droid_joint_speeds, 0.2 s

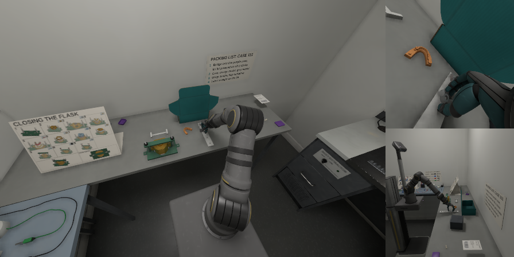R joints 35 42 18 101 31 4 -54, 555 -136 20, 0 0 -100, 100 -4 0, 29, tips 13 19 105, 18 60 105, 4 60 105. Torso joints 584. Base. Camera 14 133 705, 63 -21 -74, -32 -95 0

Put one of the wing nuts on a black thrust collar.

[0.00, 0.01, 0.01, 0.00, 0.00, -0.01, 0.00, 0.66, 0.000, 0.009, 0.000, 0.000, -0.007, 0.000, 0.000, -0.008, 0.001, 0.000, 0.000, 0.000, 0.00]
